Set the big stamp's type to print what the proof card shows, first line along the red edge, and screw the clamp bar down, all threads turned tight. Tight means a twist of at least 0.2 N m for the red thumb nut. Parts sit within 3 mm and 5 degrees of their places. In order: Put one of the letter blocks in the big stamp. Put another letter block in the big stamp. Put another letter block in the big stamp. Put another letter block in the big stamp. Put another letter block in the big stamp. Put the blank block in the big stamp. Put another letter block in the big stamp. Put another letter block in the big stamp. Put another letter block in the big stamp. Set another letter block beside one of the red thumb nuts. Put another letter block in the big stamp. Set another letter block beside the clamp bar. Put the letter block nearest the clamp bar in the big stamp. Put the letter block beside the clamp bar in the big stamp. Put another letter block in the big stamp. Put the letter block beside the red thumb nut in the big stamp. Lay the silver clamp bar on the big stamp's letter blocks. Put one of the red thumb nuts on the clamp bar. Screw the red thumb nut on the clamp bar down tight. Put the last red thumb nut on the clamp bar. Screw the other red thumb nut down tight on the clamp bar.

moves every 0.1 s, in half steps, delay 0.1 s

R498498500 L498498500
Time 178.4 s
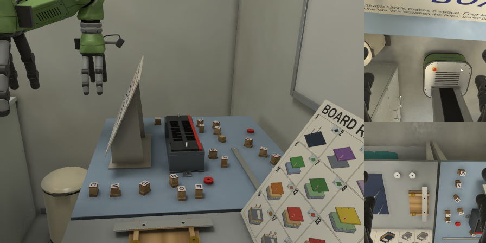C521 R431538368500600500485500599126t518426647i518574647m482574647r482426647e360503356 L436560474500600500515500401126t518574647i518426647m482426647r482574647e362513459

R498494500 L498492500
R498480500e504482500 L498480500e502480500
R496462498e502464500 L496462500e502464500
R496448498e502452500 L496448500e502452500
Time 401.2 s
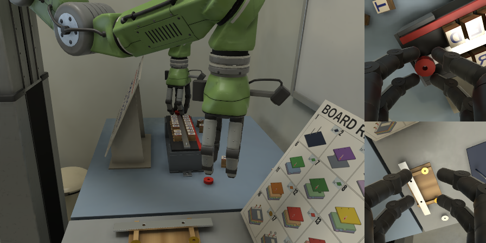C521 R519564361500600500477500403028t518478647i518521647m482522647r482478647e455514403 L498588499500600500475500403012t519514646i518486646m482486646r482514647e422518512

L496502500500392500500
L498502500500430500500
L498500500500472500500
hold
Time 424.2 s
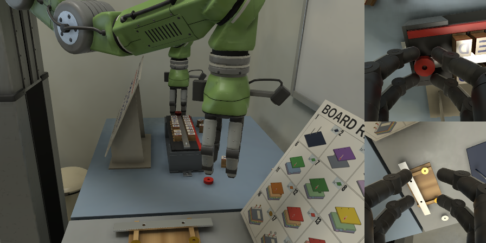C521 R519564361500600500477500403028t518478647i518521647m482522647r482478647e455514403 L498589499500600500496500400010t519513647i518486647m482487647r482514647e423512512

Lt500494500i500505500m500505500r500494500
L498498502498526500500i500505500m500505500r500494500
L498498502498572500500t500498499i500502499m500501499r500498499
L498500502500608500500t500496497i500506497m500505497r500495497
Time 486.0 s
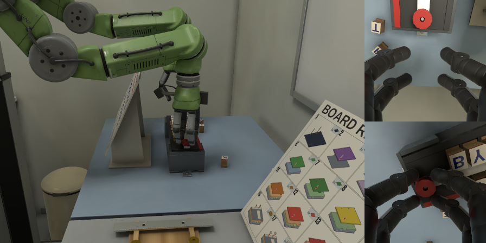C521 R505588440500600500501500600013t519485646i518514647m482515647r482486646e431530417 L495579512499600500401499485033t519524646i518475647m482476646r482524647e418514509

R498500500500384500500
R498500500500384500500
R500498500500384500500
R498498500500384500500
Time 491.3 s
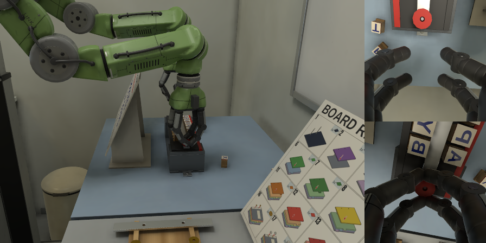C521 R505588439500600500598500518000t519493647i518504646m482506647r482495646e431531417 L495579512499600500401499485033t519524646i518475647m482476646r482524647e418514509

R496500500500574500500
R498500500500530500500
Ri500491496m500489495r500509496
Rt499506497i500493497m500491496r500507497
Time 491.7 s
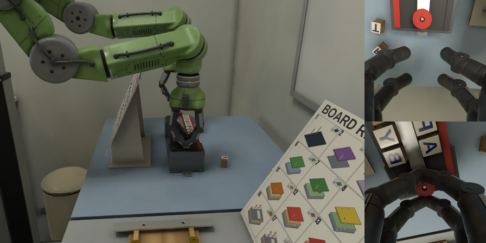C521 R505588439500600500599500485000t519494646i518502645m482505646r482495646e431531417 L495579512499600500401499485033t519524646i518475647m482476646r482524647e418514509

R498498500500492500500m500490495r500508496
R498490500500462500500t500501498i500499498m500497497r500502497
R500482500500426500500t500491500i500512501m500509500r500491500
R506486498500406500500t500483500i500521501m500518500r500483500
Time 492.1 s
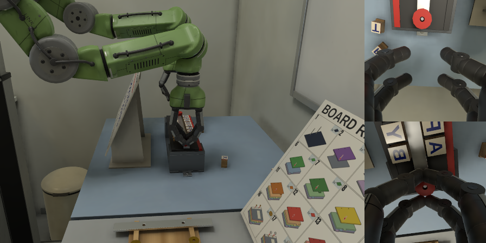C521 R505587439500600500600500503000t519493646i518503645m482506646r482493646e431531417 L495579512499600500401499485033t519524646i518475647m482476646r482524647e418514509

R508494496500400500500t500485501i500519502m500518501r500483501
R512498497500398500500i500512501r500489501
R512500497500396500500t500497500
R512502497500398500500
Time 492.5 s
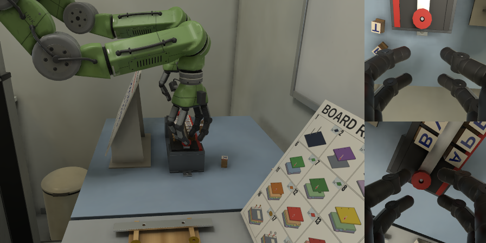C521 R507586439500600500573500568031t519476647i518523647m482524647r482477647e433530417 L495579512499600500401499485033t519524646i518475647m482476646r482524647e418514509

R510506496500404500500
R506512496500430500500
R502516498500462500500
R498512500500486500500
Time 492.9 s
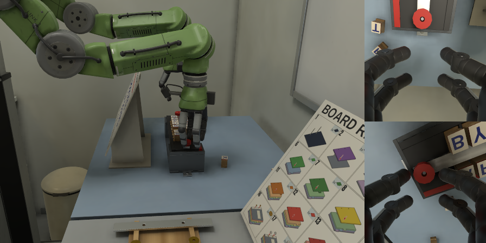C521 R509589438500600500522500598032t518476647i518524647m482525647r482476647e435529417 L495579512499600500401499485033t519524646i518475647m482476646r482524647e418514509

R498504500
Ri500501500
hold
R498502500500500500500t500503500i500497500m500497500r500503500
Rt500505500i500496500m500495500r500505500
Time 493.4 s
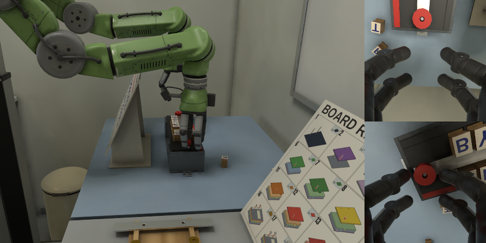C521 R509589439500600500520500598031t518476647i518523646m482524647r482476647e435529417 L495579512499600500401499485033t519524646i518475647m482476646r482524647e418514509

Rt500505500i500496500m500495500r500506500
Rt500505500i500496500m500494500r500506500
Rt500499500i500496501m500495500r500506500
Rt500499500i500496501m500494500r500506500
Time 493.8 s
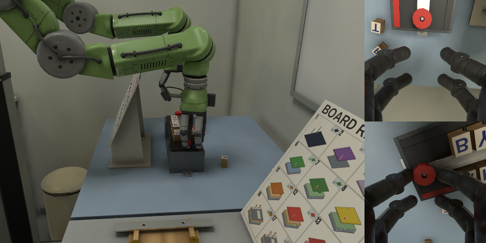C521 R509589439500600501519500598024t518480647i518520646m482518647r482483647e435529417 L495579512499600500401499485033t519524646i518475647m482476646r482524647e418514509

Ri500496501m500494500r500506500
Ri500494500m500494500r500506500
Ri500494500m500494500r500506500
Ri500499500m500494500r500506500
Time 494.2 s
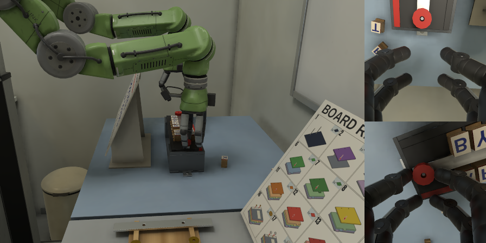C521 R509589439500600501519499598023t518479647i518517647m482511647r482490647e435529417 L495579512499600500401499485033t519524646i518475647m482476646r482524647e418514509

Rm500494500r500506500
Rt500506498i500491497m500493497r500507497
Rt500516494i500476490m500480489r500520488
Rt500525488i500463480m500468478r500532477
R496502496500506500500t500527486i500460476m500465474r500535474
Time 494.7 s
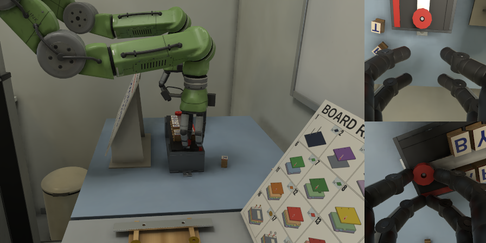C521 R509589439500600501520499598019t519481646i518516646m482506646r482496646e435529417 L495579512499600500401499485033t519524646i518475647m482476646r482524647e418514509

R496502492500528500500t500527486
R494500490498554500500t500527487
R493500488498568500500t500526487
R493500488498572498500
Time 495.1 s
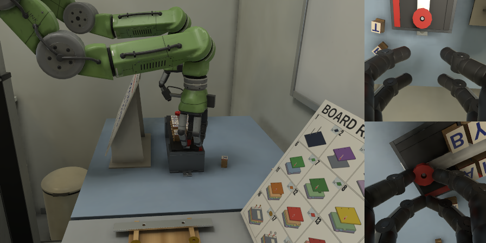C521 R509589438499600501538499593017t518482646i518515646m482505645r482496645e435529417 L495579512499600500401499485033t519524646i518475647m482476646r482524647e418514509

R493500488500574498500
R490500490500568500500
R492500494500544500500
hold
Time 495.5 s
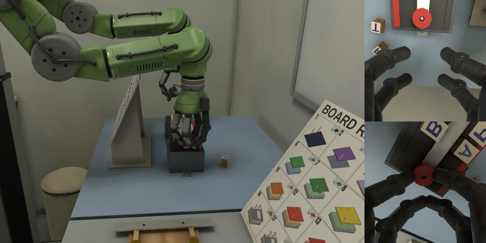C521 R508589436500600501578499563017t518482646i518516646m482505645r482496645e433530416 L495579512499600500401499485033t519524646i518475647m482476646r482524647e418514509

hold
hold
R496500498500516500500
R494500496500530500500
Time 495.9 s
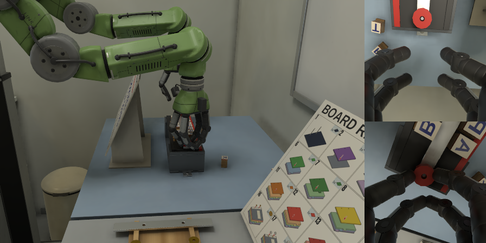C521 R508589436501600501582499557017t518482646i518516646m482505645r482496645e432531416 L495579512499600500401499485033t519524646i518475647m482476646r482524647e418514509

R494500496500524500500
R496500498
hold
hold
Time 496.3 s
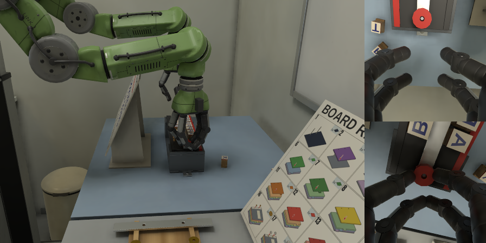C521 R507589435501600501589499545017t518482646i518516646m482505645r482496645e432531416 L495579512499600500401499485033t519524646i518475647m482476646r482524647e418514509

R496500498500516500500
R494500498500530500500
R494500498500524500500
hold
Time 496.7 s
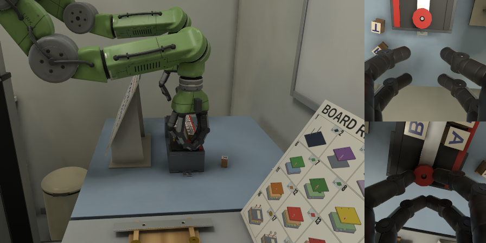C521 R507589435501600501593499536017t517482646i518516646m482505645r482496645e432531416 L495579512499600500401499485033t519524646i518475647m482476646r482524647e418514509

R498500498500504500500i499460476m500466476
Ri499460476
Ri499460476
R496500500500504500500i498460476
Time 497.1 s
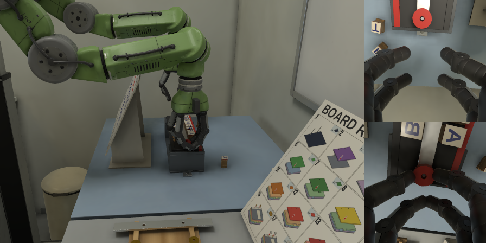C521 R507589435500600501595499532017t517482646i518516646m482505645r482496645e431531416 L495579512499600500401499485033t519524646i518475647m482476646r482524647e418514509

R494500498500516500500i498460476
R494500498500528500500i498460476
R494500498498524500500i498460476
Rt502526488i498460476
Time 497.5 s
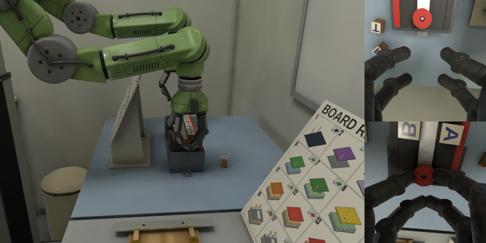C521 R506589435501600501598499521017t517482646i518516646m482505645r482496645e431531416 L495579512499600500401499485033t519524646i518475647m482476646r482524647e418514509

Ri498460476
Ri498460476
Rt501520492i498468484m500473483r500527483 Lt500502500i500499500m500498500r500502500
Rt500507497i499488496m500490495r500510495
Rt500499500i500501500m500501500r500499500
Rt500499500
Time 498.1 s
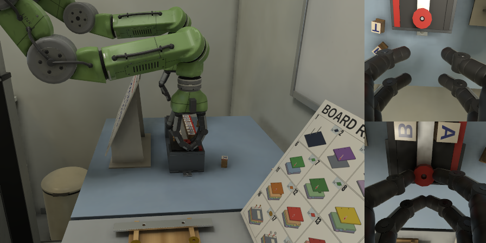C521 R506589435501600500598499519018t517482646i518516647m482506646r482496645e431531416 L495579512499600500401499485035t519526646i518475647m482475646r482525647e418514509

Rt500498500i500501500m500501500r500499500
Rt500498500i500501500m500501500r500499500
Rt500494500i500504500m500507500r500493500
Rt501491500i500509499m500516500r500483500
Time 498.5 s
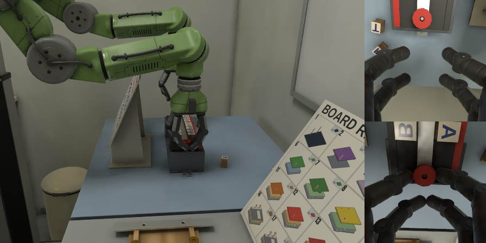C521 R506589435500600500598500518026t517478646i518520647m482510646r482492646e431531416 L495579512499600500401499485036t519526646i518474647m482474647r482526647e418514509

Rt501494500m500516500r500483500
Rt501498501i500504500
Rt500502500r500494500 L498496504
R498492500t500502500 L495476522
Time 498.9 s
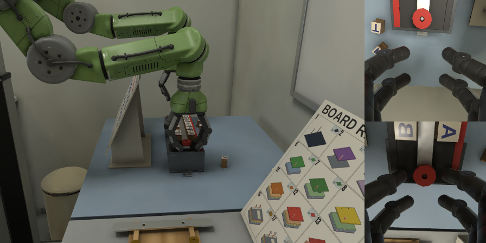C521 R506589435500600500598500518039t518472647i518527646m482524646r482476646e431531416 L495579512499600500401499485036t519526646i518474647m482474647r482526647e418514509

R498482500i500499500 L494454546
R498466494 L491432568
R501450486 L488424580
R504430464 L489430572
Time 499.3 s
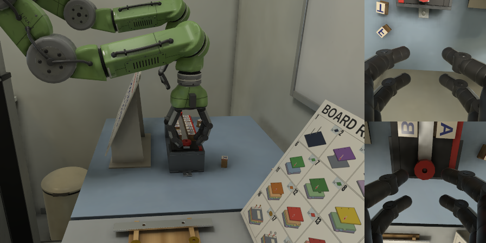C521 R506585434501600500598499518037t518474646i518526647m482525646r482475646e431531416 L494568522500600500401500485036t519526646i518474647m482474646r482526647e418511511

R504418444 L492448552
R507412430 L495472528
R507416428500500502500
R507432440
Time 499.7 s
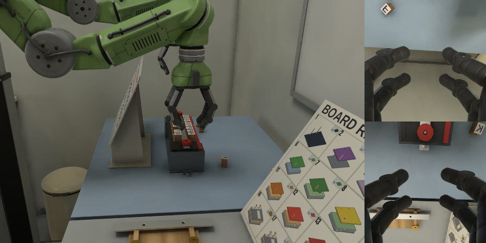C521 R507566421501600500598499518037t518474646i518526647m482525646r482474646e433526413 L493559532499600500401499485036t519526646i518474647m482474646r482526647e419507513

R504452458 L498498498
R501474478
R498490492
hold
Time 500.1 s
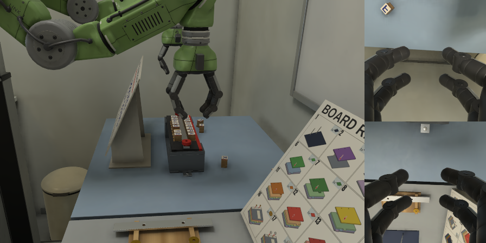C521 R508559415500600500598500518037t518474646i518526647m482525646r482474646e435523411 L493559531499600500401499485036t519526646i518474647m482474646r482526647e419507513

hold
hold
hold
hold
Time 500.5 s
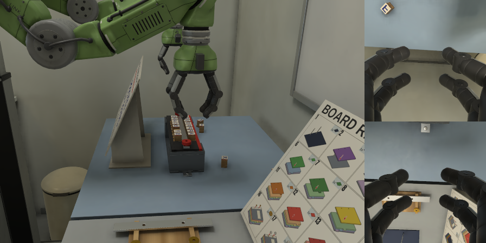C521 R508559415500600500598500518037t518474646i518526647m482525646r482474646e435523411 L493559531499600500401499485036t519526646i518474647m482474646r482526647e419507513

hold
hold
hold
hold
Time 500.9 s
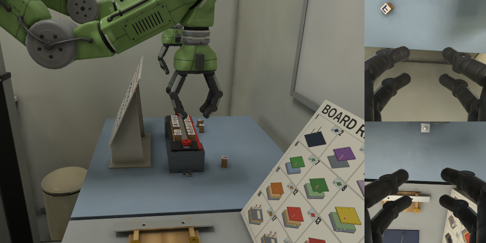C521 R508559415500600500598500518037t518474646i518526647m482525646r482474646e435523411 L493559531499600500401499485036t519526646i518474647m482474646r482526647e419507513

done
